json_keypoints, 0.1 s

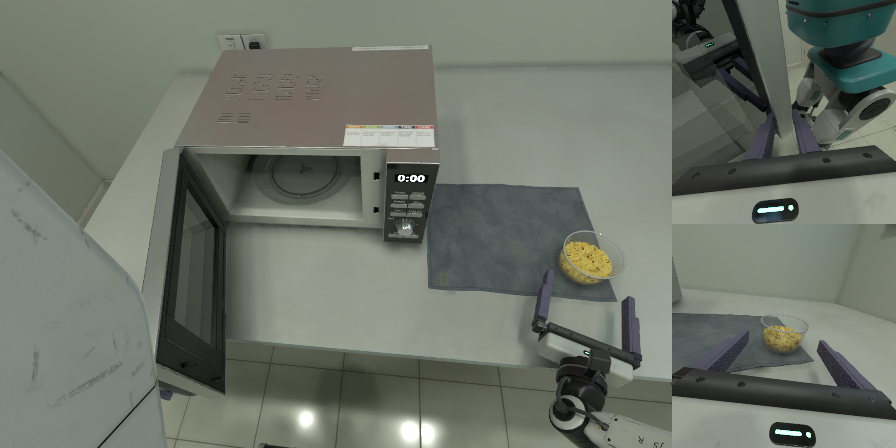R 488 -518 58, 93 -35 -14, -35 -93 0, 128. L 240 241 102, -15 -85 -50, -98 18 0, 32. Camera 164 -118 741, 55 13 -83, 11 -99 -9
{"right": {"points": [376.5, -475.7, 74.3, 513.8, -448.8, 57.4, 461.3, -587.1, 57.9]}, "left": {"points": [257.9, 343.7, 161.6, 214.4, 245.7, 101.9, 265.2, 236.6, 102.2]}}

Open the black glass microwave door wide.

{"right": {"points": [376.1, -475.5, 74.6, 513.5, -448.6, 57.8, 460.9, -586.9, 58.2]}, "left": {"points": [264.2, 392.9, 161.4, 223.1, 297.1, 101.2, 242.1, 291.1, 101.1]}}
